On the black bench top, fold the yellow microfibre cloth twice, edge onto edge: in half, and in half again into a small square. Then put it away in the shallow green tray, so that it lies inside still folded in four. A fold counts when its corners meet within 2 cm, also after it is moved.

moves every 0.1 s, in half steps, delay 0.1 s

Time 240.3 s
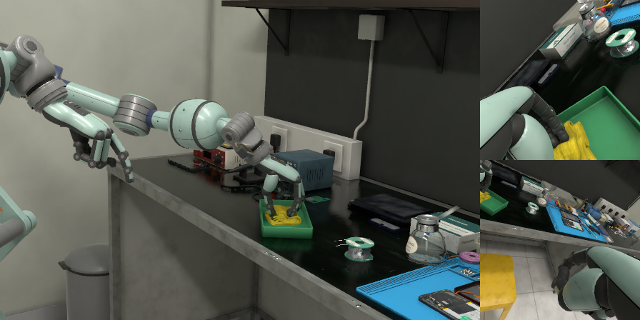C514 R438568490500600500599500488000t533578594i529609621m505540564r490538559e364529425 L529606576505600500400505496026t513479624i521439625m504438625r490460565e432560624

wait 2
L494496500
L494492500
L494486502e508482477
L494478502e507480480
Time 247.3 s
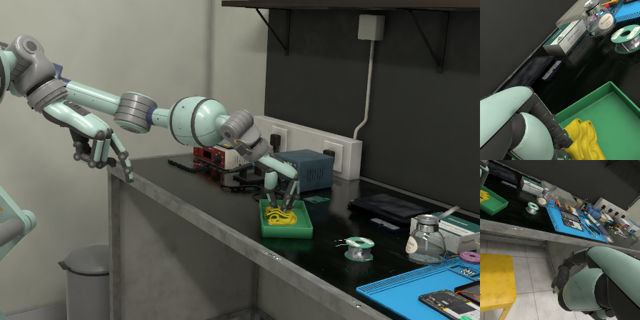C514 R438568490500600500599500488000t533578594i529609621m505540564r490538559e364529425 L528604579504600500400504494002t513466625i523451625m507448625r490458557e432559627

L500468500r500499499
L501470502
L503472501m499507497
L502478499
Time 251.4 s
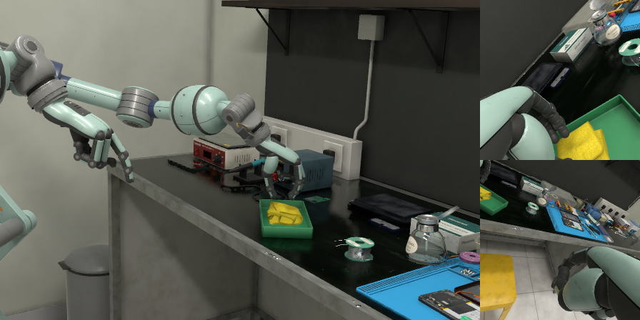C514 R438568490500600500599500488000t533578594i529609621m505540564r490538559e364529425 L529598580503600501400503492023t515473624i524436626m506434625r490460566e433556626

L499526498t500499500m500501500
L496524502t501492498i499506498m500504498r500500499
L494520502t500499500i500500499m500501500r500500501
L494518500t500499500i500501500r500500501
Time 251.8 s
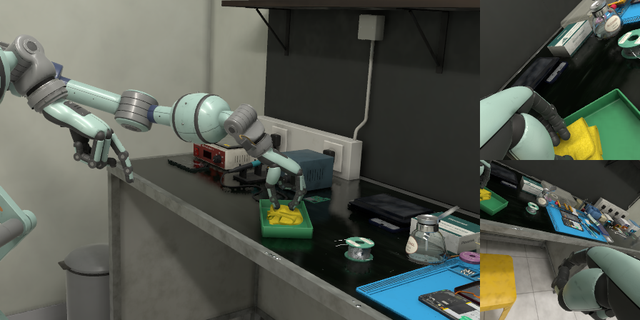C514 R438568490500600500599500488000t533578594i529609621m505540564r490538559e364529425 L530603579503600501400503491014t516468623i523440625m506438624r490460566e432558624

L494514500t500494498i500503499m500503499r500500498
L494510500t501486495i499508498m499507497
Lt501488496r500500497
Lt501495499i499503500m500503500r500500497
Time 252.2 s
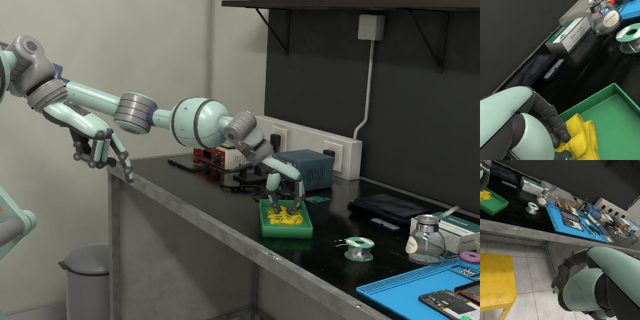C514 R438568490500600500599500488000t533578594i529609621m505540564r490538559e364529425 L530606579503600501401503491004t516461621i523444624m506442623r490460564e432560624

Lt500500501i500501500m500500501r500500497
Lt500501501r500500497
Li500501500r500500497
Lt500495499i499503499m500503499
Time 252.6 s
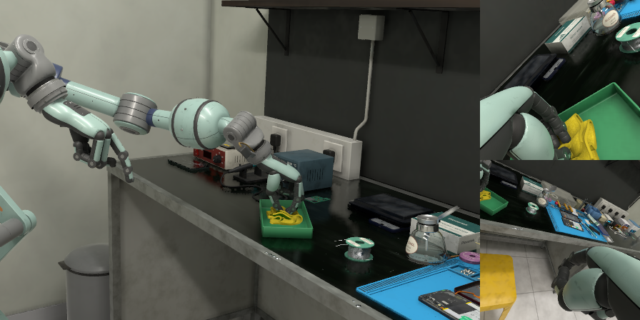C514 R438568490500600500599500488000t533578594i529609621m505540564r490538559e364529425 L530606579504600501401504491003t516462622i523444624m506443624r490460560e432560624

Lt501493498i499504499m500504499r500499498
L494494500t501493498i499505499r500499498
L494488500t501493498m500504499
L496478502t501492498r500499498
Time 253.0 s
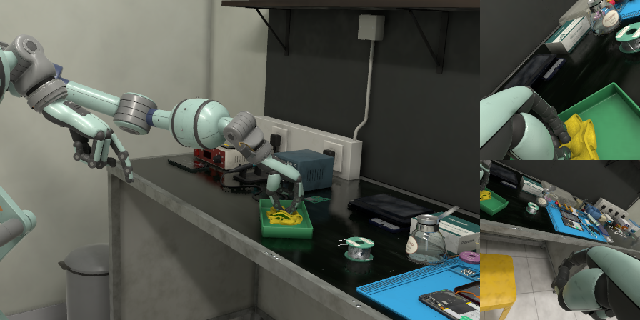C514 R438568490500600500599500488000t533578594i529609621m505540564r490538559e364529425 L530606579503600501401504491001t516461622i523445624m506444624r490459558e432559624

L496470502i500505498
L496460502t501492497i499506498m500504498r500499499
L494458502t501492497r500499499
L494452502i499506498e511468480
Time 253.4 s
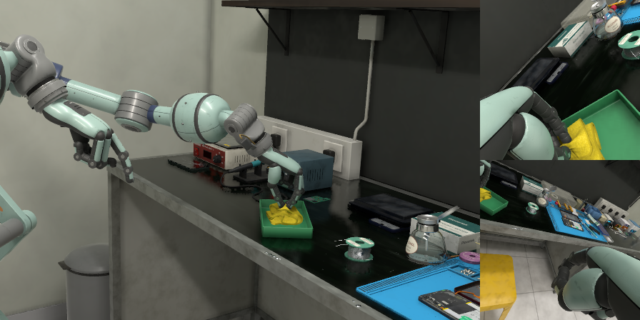C514 R438568490500600500599500488000t533578594i529609621m505540564r490538559e364529425 L530600579503600501401503491000t516460623i523445625m506445624r490458556e433557625

L493448505e510468483
L494440507t501491497
L492440508
L492438506
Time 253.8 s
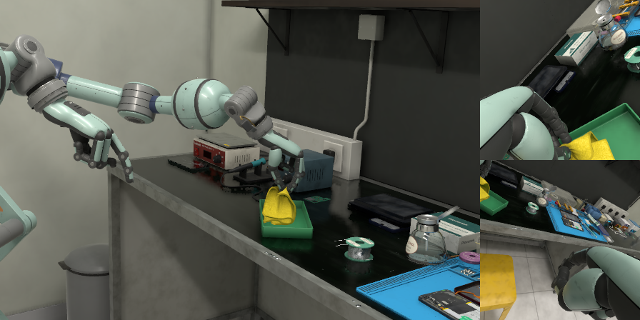C514 R438568490500600500599500488000t533578594i529609621m505540564r490538559e364529425 L530589580504600501401504490000t516460623i524446625m506445624r490457555e434551627

L492438508
L492438508
L492438508
L492442508
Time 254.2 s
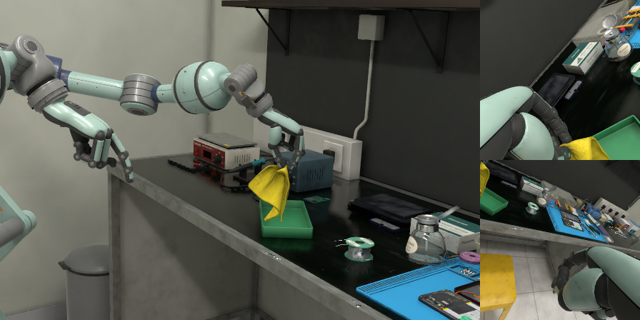C514 R438568490500600500599500488000t533578594i529609621m505540564r490538559e364529425 L529576581504600501401504491000t516460623i524445625m506445624r490457555e435546628

L492448508
L493458505
L495470504
L494486502
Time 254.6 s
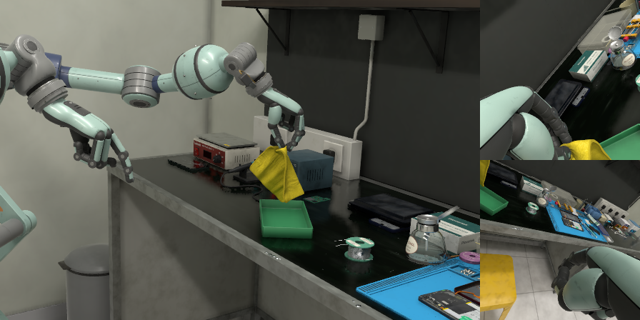C514 R438568490500600500599500488000t533578594i529609621m505540564r490538559e364529425 L528566583503600501401503491000t516460623i524445625m506445624r490457555e435542628

hold
hold
hold
hold
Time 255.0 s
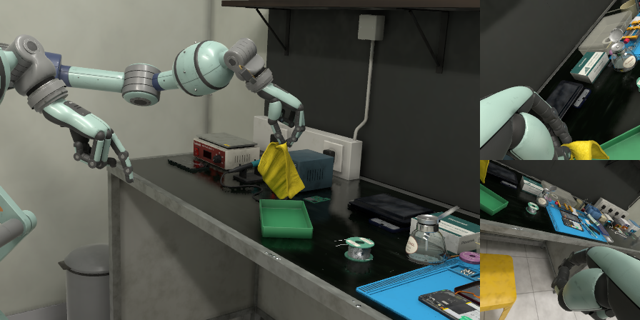C514 R438568490500600500599500488000t533578594i529609621m505540564r490538559e364529425 L528566583503600501401503491000t516460623i524445625m506445624r490457555e435541628

hold
hold
hold
hold
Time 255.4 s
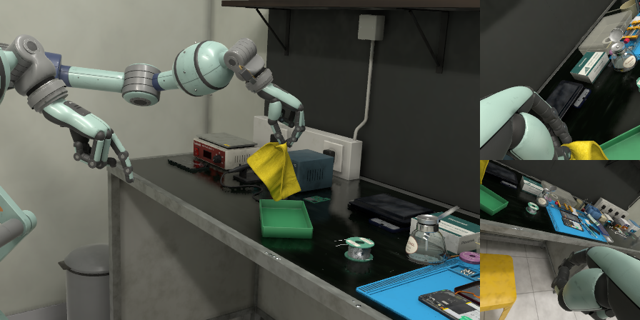C514 R438568490500600500599500488000t533578594i529609621m505540564r490538559e364529425 L528566583503600501401503491000t516460623i524445625m506445624r490457555e435541628

hold
hold
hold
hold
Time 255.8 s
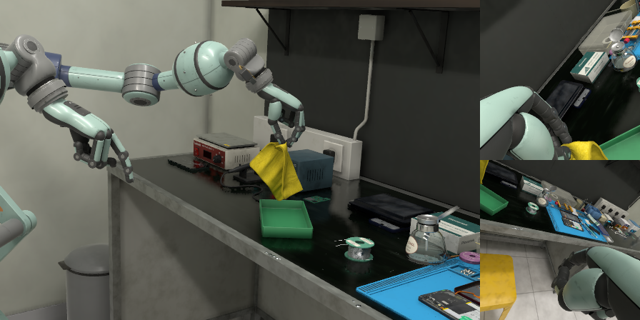C514 R438568490500600500599500488000t533578594i529609621m505540564r490538559e364529425 L528566583503600501401503491000t516460623i524445625m506445624r490457555e435541628

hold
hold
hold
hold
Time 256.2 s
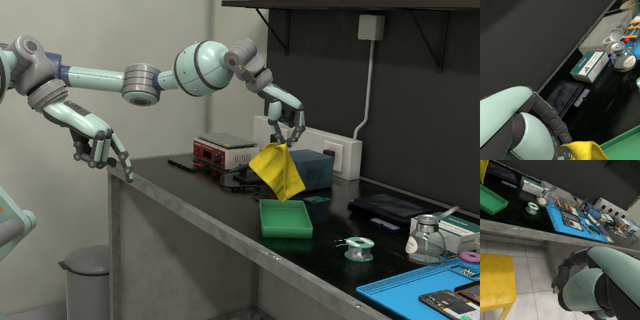C514 R438568490500600500599500488000t533578594i529609621m505540564r490538559e364529425 L528566583503600501401503491000t516460623i524445625m506445624r490457555e435541628

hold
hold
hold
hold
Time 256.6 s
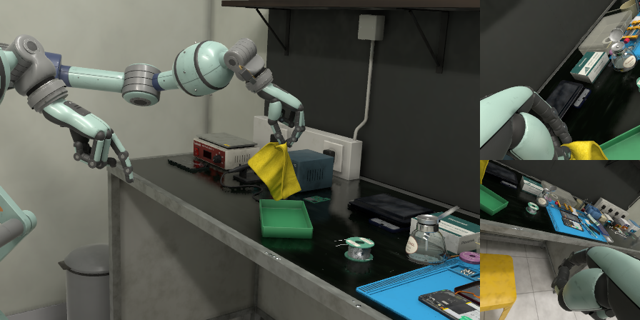C514 R438568490500600500599500488000t533578594i529609621m505540564r490538559e364529425 L528566583503600501401503491000t516460623i524445625m506445624r490457555e435541628

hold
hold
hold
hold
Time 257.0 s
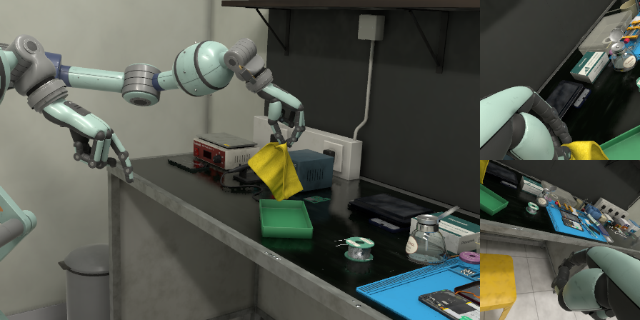C514 R438568490500600500599500488000t533578594i529609621m505540564r490538559e364529425 L528566583503600501401503491000t516460623i524445625m506445624r490457555e435541628

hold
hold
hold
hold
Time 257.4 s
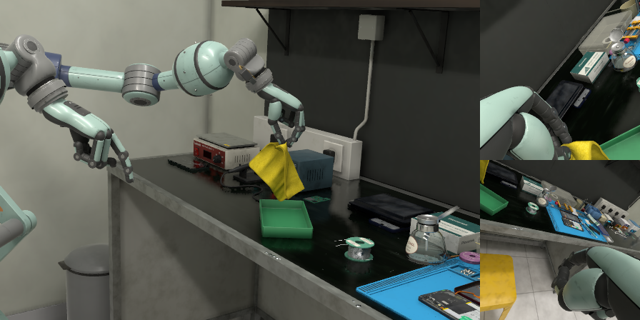C514 R438568490500600500599500488000t533578594i529609621m505540564r490538559e364529425 L528566583503600501401503491000t516460623i524445625m506445624r490457555e435541628

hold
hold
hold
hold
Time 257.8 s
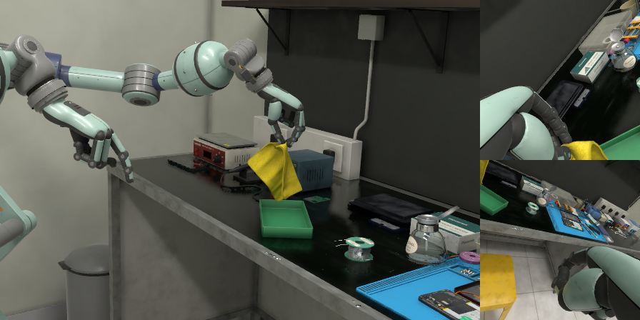C514 R438568490500600500599500488000t533578594i529609621m505540564r490538559e364529425 L528566583503600501401503491000t516460623i524445625m506445624r490457555e435541628

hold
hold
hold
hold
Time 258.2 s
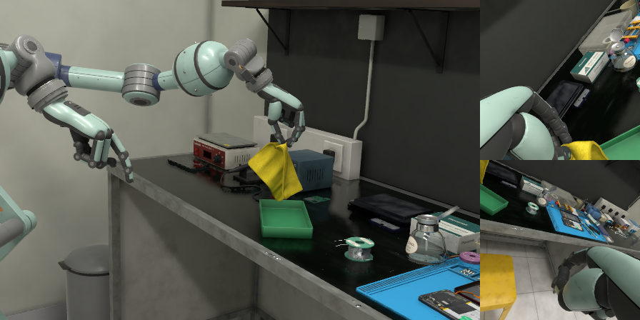C514 R438568490500600500599500488000t533578594i529609621m505540564r490538559e364529425 L528566583503600501401503491000t516460623i524445625m506445624r490457555e435541628

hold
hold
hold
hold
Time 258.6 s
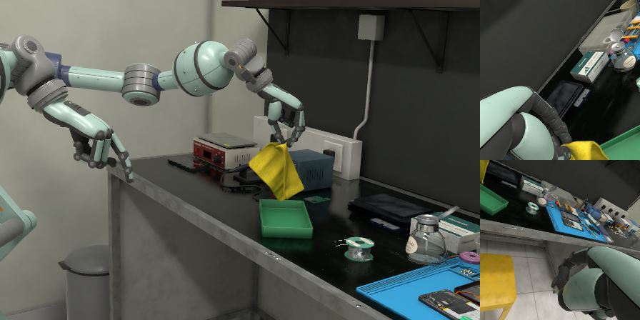C514 R438568490500600500599500488000t533578594i529609621m505540564r490538559e364529425 L528566583503600501401503491000t516460623i524445625m506445624r490457555e435541628

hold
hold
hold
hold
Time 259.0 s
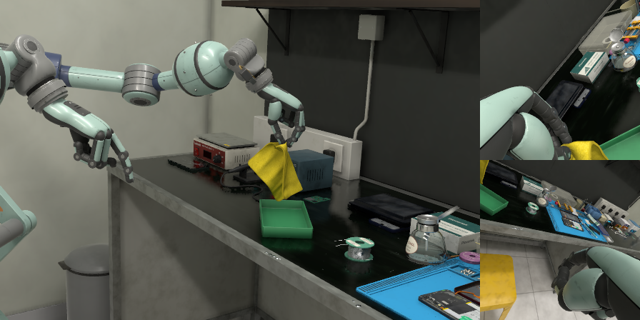C514 R438568490500600500599500488000t533578594i529609621m505540564r490538559e364529425 L528566583503600501401503491000t516460623i524445625m506445624r490457555e435541628

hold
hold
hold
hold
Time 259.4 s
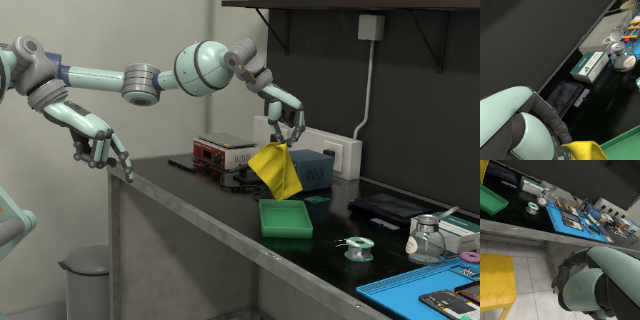C514 R438568490500600500599500488000t533578594i529609621m505540564r490538559e364529425 L528566583503600501401503491000t516460623i524445625m506445624r490457555e435541628

L482498503500502500500
L467496503499504503500
L444496506500508504500e495508524
L426496509500512504500
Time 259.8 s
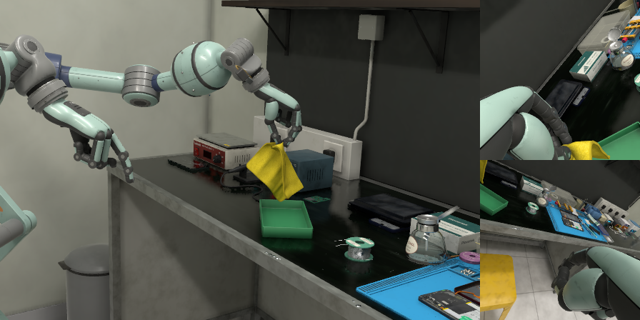C514 R438568490500600500599500488000t533578594i529609621m505540564r490538559e364529425 L524565583502600500400502493000t516460623i524445625m506445624r490457555e434543633

L411496511500514506500
L407496510499514509500
L404496509499514509500
L404496509499514509500
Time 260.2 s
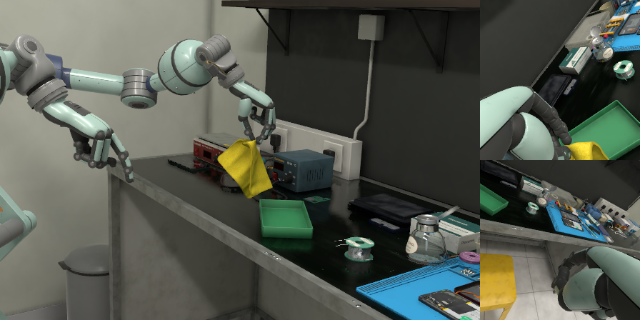C514 R438567490500600500599500488000t533578594i529609621m505540564r490538559e364529425 L506565585498600501400498502000t516460623i524445625m506445624r490457555e430547646

L404496509501514508500
L405496511501514508500e482506535
L405494511499516509500
L405496511499516509500
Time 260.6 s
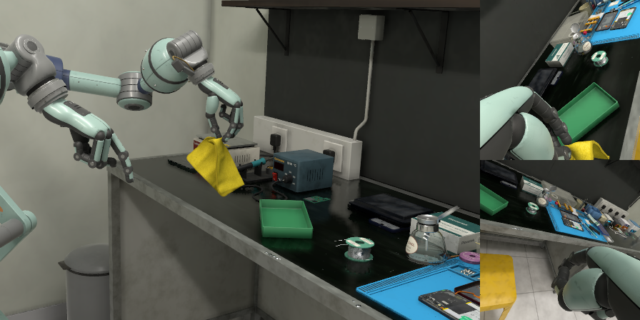C514 R438568490500600500599500488000t533578594i529609621m505540564r490538559e364529425 L487565587494600502401494512000t516460623i524445625m506445624r490457555e425549657

L408500514499514509500
L412504517501512508500
L417510524501510508500
L421512528501510508500
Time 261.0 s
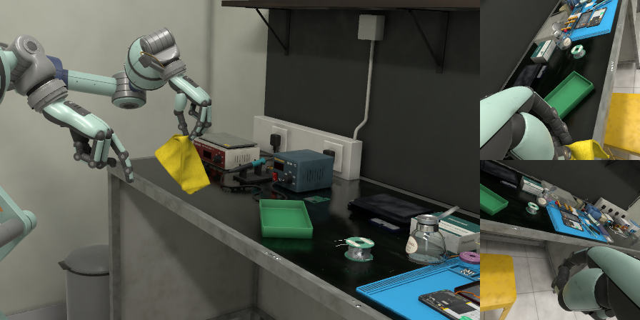C514 R438568490500600500599500488000t533578594i529609621m505540564r490538559e364529425 L468565590489599503403489522000t516460623i524445625m506446623r490457555e419550665

L422516530502510510500
L423516530502508510500
L424518531501508508500
L431520531501508508500e464496539
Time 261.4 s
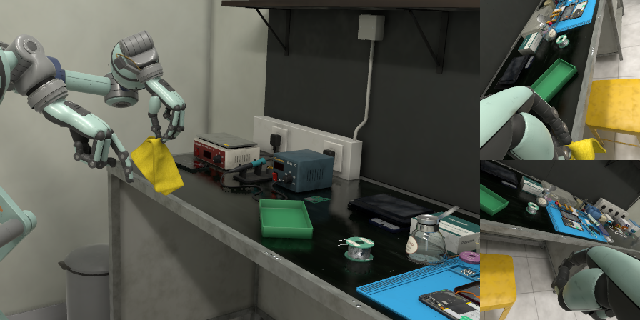C514 R438568490500600500599500488000t533578594i529609621m505540564r490538559e364529425 L452569596484599505405483528000t516460623i524445625m506446623r490457555e410550675

L444532527500506506500
L462546524502504504500
L482564520
L498574516501502502500
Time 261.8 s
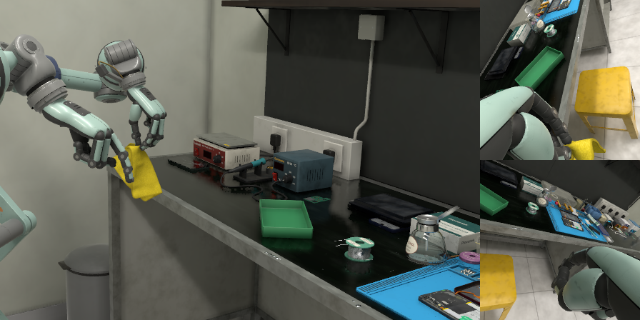C514 R438567490500600500599500488000t533578594i529609621m505540564r490538559e364529425 L442577602481598507407480531000t516460623i524445625m506446623r490457555e401550683

L504580516
L507578517
L511566517
L517554519
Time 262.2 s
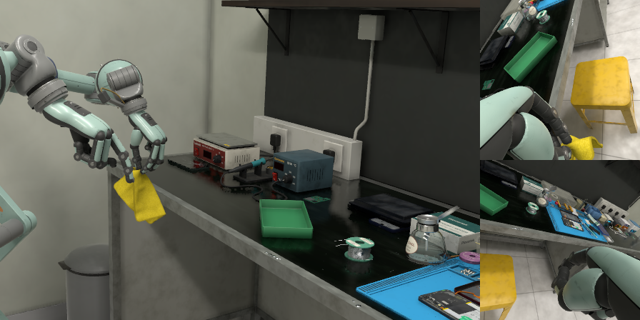C514 R438568490500600500599500488000t533578594i529609621m505540564r490538559e364529425 L443594605480598507408479532000t516460623i524445625m506446623r490457555e395553686

L526538522
L531524524
L534516525
L534512525
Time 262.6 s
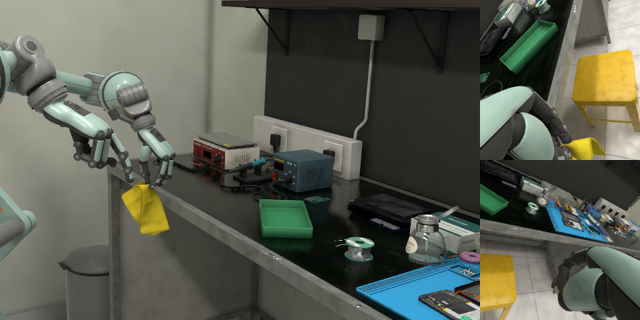C514 R438568490500600500599500488000t533578594i529609621m505540564r490538559e364529425 L450602610480598507408479532000t516460623i524445625m506446623r490457555e394554687

L534510525
L534508525
L534506525
L536504524
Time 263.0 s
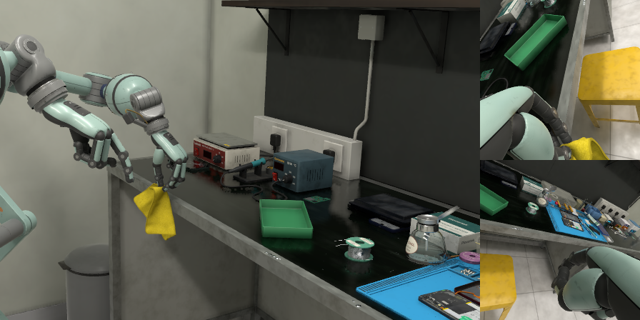C514 R438568490500600500599500488000t533578594i529609621m505540564r490538559e364529425 L457604615480598507408479532000t516460623i524445625m506446623r490457555e393554687

L537502526
L537502526
L537500526
L537500526
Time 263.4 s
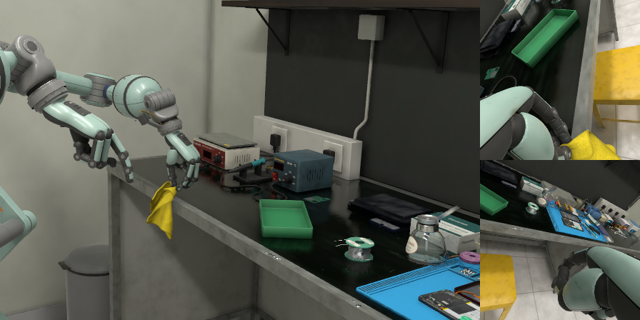C514 R438568490500600500599500488000t533578594i529609621m505540564r490538559e364529425 L466605620480598507408479532000t516460623i524445625m506446623r490457555e395554686

L537500526
L537502526
L535500527
L534500525
